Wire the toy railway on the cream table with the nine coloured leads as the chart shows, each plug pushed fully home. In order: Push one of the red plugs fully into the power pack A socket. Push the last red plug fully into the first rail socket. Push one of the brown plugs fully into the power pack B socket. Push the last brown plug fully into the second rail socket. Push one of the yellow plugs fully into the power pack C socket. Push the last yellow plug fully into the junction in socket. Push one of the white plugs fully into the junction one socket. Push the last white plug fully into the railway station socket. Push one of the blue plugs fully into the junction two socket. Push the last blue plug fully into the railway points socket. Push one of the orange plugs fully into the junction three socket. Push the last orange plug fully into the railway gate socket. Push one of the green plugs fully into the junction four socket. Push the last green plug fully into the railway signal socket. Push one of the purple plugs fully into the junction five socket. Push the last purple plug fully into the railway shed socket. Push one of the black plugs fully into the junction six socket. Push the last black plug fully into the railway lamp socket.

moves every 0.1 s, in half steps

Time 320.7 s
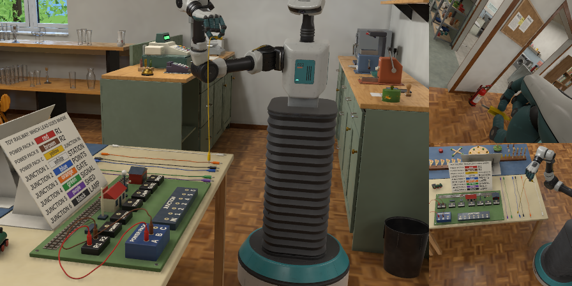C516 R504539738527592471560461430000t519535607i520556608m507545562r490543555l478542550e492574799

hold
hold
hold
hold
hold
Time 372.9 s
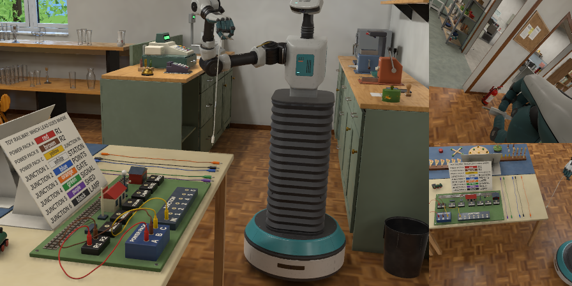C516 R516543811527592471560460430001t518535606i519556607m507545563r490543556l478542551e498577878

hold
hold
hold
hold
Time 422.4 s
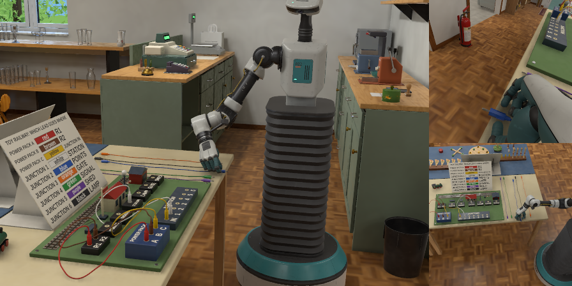C516 R511670737542591497493500400014t517525606i518566607m506543574r490540565l479539559e516634838

Rm500500501r500500501l500500501
Ri500498500m500500499
Rt500504499i501496499m500500497r500500497l500500498
R502500501i501495498m500500497r500500497l501500497
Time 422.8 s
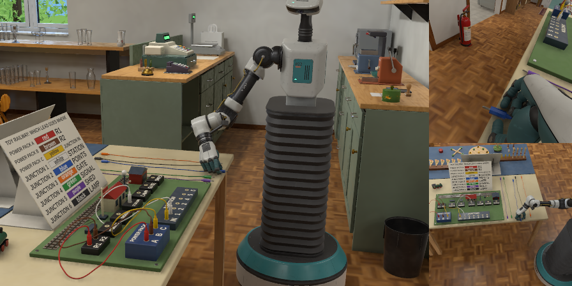C516 R511671737542591497493500400010t518529606i518563607m506543573r490540566l479539559e516634838

Rt500503499m500500497r500500497
Rt500503499i500497499m500500497r500500497l501501497
Rt500503500i500498500m500500497r500500497
Rt500503500i500497500m500500497r500500497l500500498
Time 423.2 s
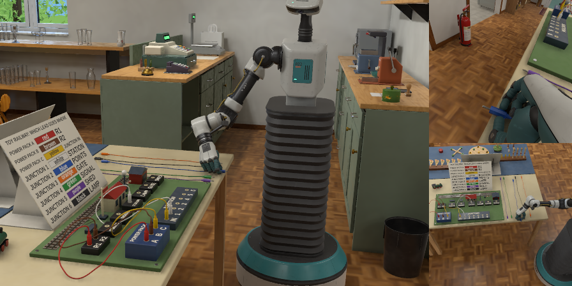C516 R511671737542591497493500400003t518533605i519559606m506543569r490540561l479540555e516634838

Rt500503500m500500497r500500497l500500498
Ri501497500m500500497l500500498
Ri500498500m500500497r500501498l500501498
R502498501m500501499
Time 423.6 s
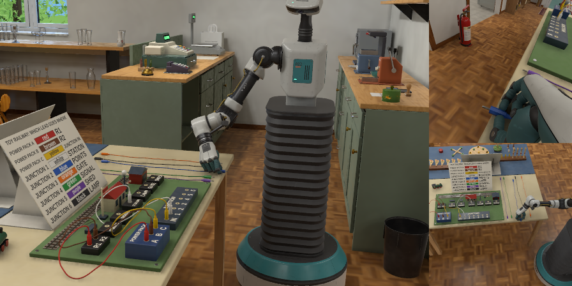C516 R511671737542591497493500400001t518534605i519557607m506543565r490540558l479540553e516634838

Rr500502500l500501500
R502500501i500498500
Rt500502499i501497499r499501500
Rt500503499m500501499r499501499l500500499
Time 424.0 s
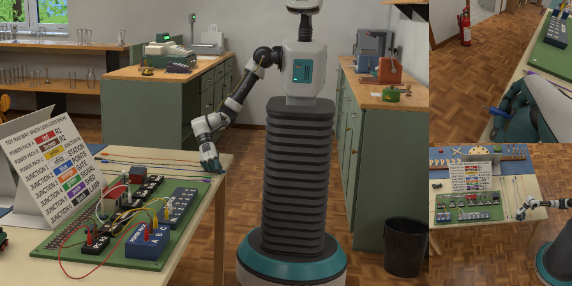C516 R511671737542591497493500400001t518535605i519557607m506544565r490542558l478541553e516634838

Rr500501498
Ri500497499m500501498r500501498l500501498
hold
hold
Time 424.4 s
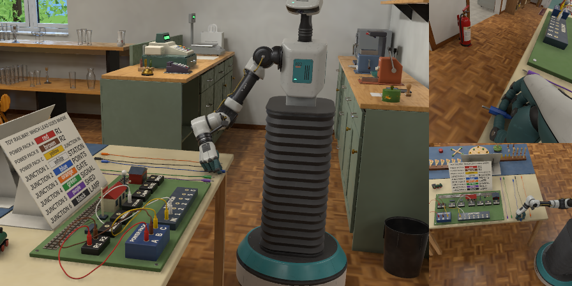C516 R510671737542591497493500400001t519535605i519557607m506545563r490543556l478542551e516634838

R501474503500498500500t500504498i501495498l501500500
R499446502t500509496i502491496m500499501r500500501l501499501
R490414503495492502500t501512494i502488493
R483400506490486505500t500508497i501492496m501500500r500500499
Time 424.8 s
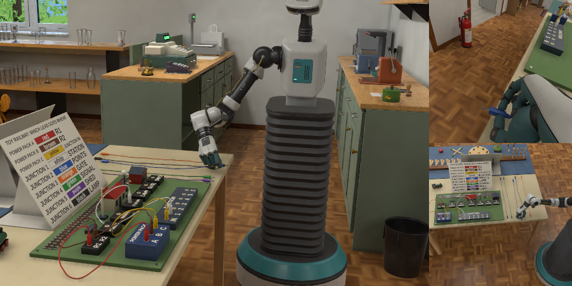C516 R510663737542591497495499400000t518535605i521556607m506544564r490543557l479541552e512631839

R471388508484480509500m500501499l500501499
R464388510481476510500t501510495i498491495
R460386510479474509500t502508496i501492496
R460388510479474509500
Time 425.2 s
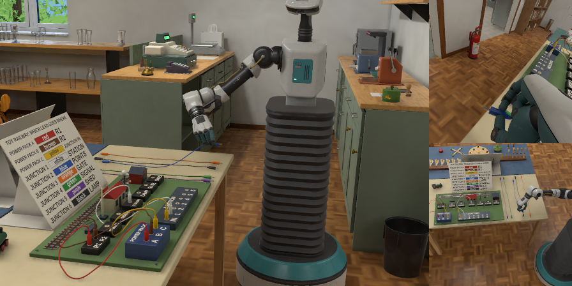C516 R502641738536593492512487402001t517535606i519556607m506545563r490543556l478542551e496617843

R460386510479472511500t502510495i502491495
R462388511479472511500t502512494i501489493
R462386511479474511500t502513493i501488492
R459388512479474509500t501512494i500489493
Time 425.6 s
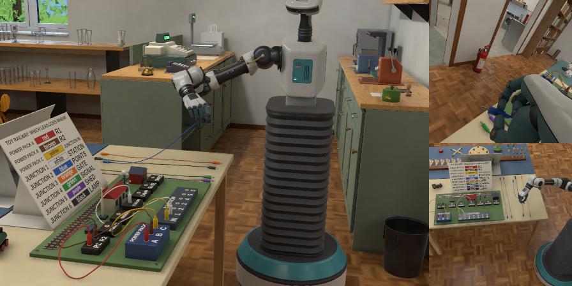C516 R493618740531594484532474409000t518535606i522556608m506545563r490543556l478542551e484597846

R459388512479474509500t501511495i499490494
R459388512479472509500t501508496i499492495m500500499
R463388512481474510500t502508496
R465390512481476510500t502510495i501491495
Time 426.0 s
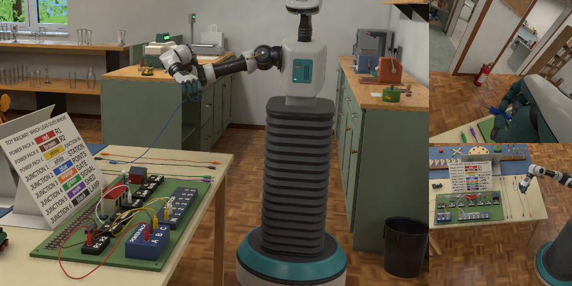C516 R484596742528593476550465421000t518535606i519556607m506545562r490543556l478542551e481587842

R473390513484480509500t502511494i502489494
R481392516489484506500t502513493i503488492m500500501
R495396519494490504500t502514492i503487491
R505406521t502516491i503485490
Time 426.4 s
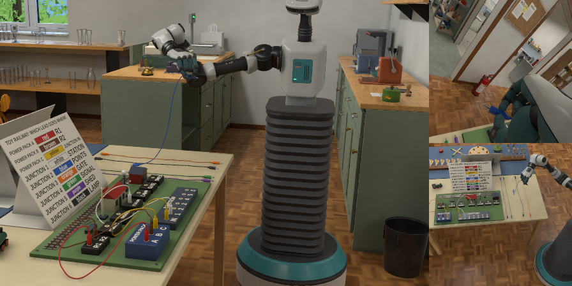C516 R480575745527592471560461431000t519536606i519556608m506545563r490543556l478542551e481583833

R513418527t502514492i503487491
R518430531t501509495i502491494m500500499
R522440532t501506497i501493496
R522444532
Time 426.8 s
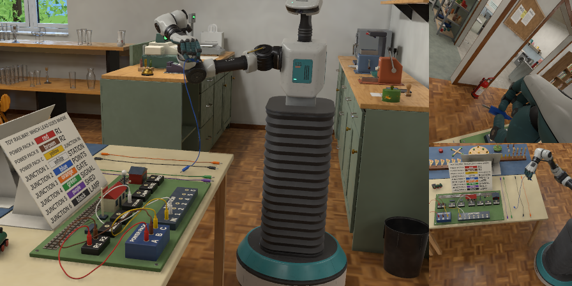C516 R482560750526592471560461431000t519535606i519556608m506545562r490543556l478542551e480578832

R525456525
R528468517m500500501
R532476512
R532478512
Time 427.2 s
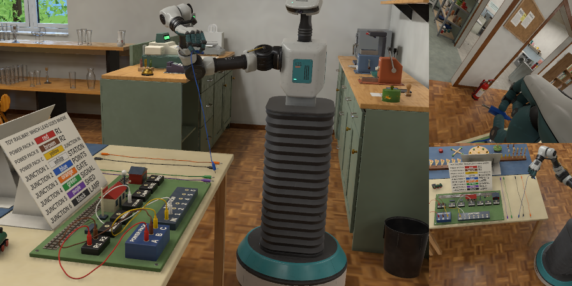C516 R487553754526592471560461431000t519535606i519556608m506545563r490543556l478542551e479575834

R532478512
R532478510
R534478511
R534478511
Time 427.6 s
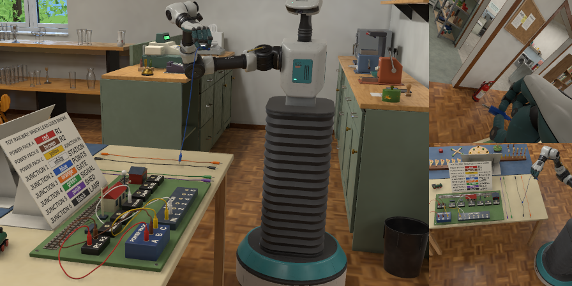C516 R493550756526592471560461431000t519535606i519556608m506545563r490543556l478542551e479574835

R534478511
R532478510
R534478511
R534478511
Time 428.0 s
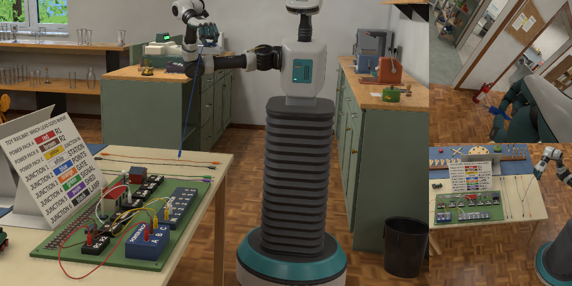C516 R500546758526592471560461431000t519535606i519556608m506545563r490543556l478542551e479573835

R532478510
R531480510
R521486508
hold
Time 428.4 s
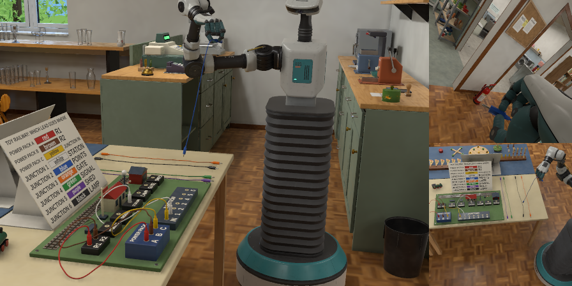C516 R505543760526592471560461431000t519535606i519556608m506545563r490543556l478542551e479573835

hold
hold
hold
hold
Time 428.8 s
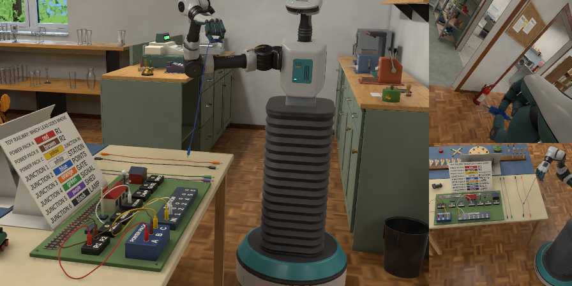C516 R505543760526592471560461431000t519535606i519556608m506545563r490543556l478542551e479572835

hold
hold
hold
hold
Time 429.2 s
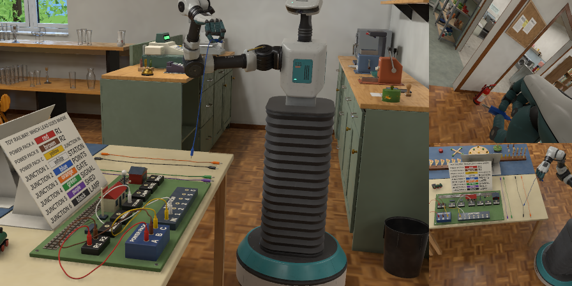C516 R505543760526592471560461431000t519535606i519556608m506545563r490543556l478542551e479572835

hold
hold
hold
hold
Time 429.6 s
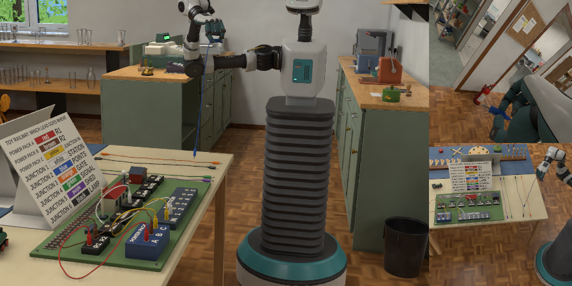C516 R505543760526592471560461431000t519535606i519556608m506545563r490543556l478542551e479572835

hold
hold
hold
hold
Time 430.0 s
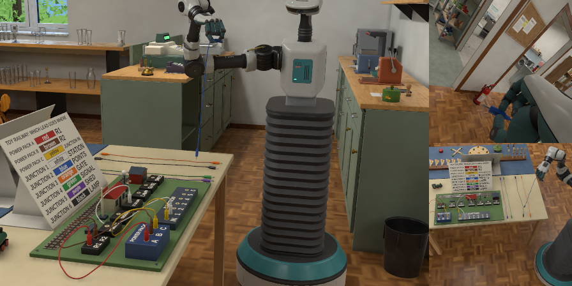C516 R505543760526592471560461431000t519535606i519556608m506545563r490543556l478542551e479572835

hold
hold
hold
hold
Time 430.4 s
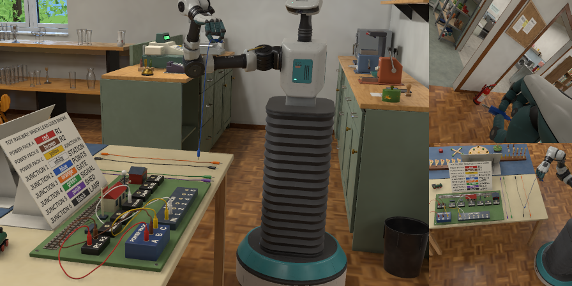C516 R505543760526592471560461431000t519535606i519556608m506545563r490543556l478542551e479572835

Rt500506497i502493495
hold
hold
hold
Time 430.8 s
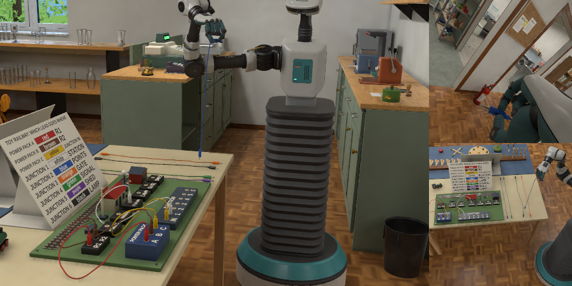C516 R505543760526592471560461431001t519535606i520556607m506545563r490543556l478542551e479572835

hold
hold
hold
hold
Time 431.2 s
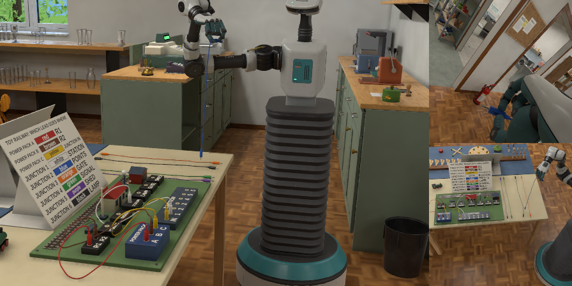C516 R505543760526592471560461431001t519535606i520556607m506545563r490543556l478542551e479572835

hold
hold
hold
hold
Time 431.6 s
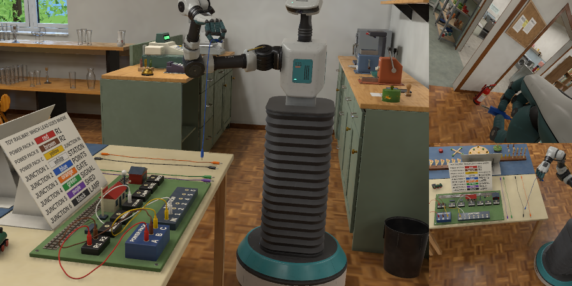C516 R505543760526592471560461431001t519535606i520556607m506545563r490543556l478542551e479572835

hold
hold
hold
hold
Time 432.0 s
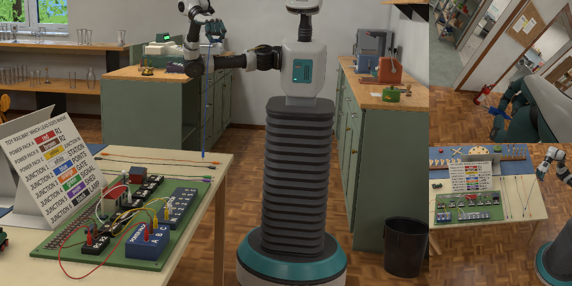C516 R505543760526592471560461431001t519535606i520556607m506545563r490543556l478542551e479572835

hold
hold
hold
hold
